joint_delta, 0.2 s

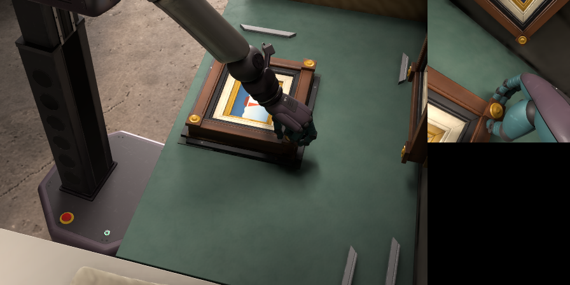R joints 44 71 36 89 58 -9 -105, 627 -123 69, 0 1 -100, 100 10 0, 33, tips 15 23 125, 24 70 125, 6 70 125, -10 43 56, -22 41 51. Torso joints 852. Base. Camera 787 -996 1043, -25 61 -75, 93 38 0

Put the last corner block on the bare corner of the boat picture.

R503506504499493497501508t500495500i501505500m500505500r500500500l500500500 B500500500
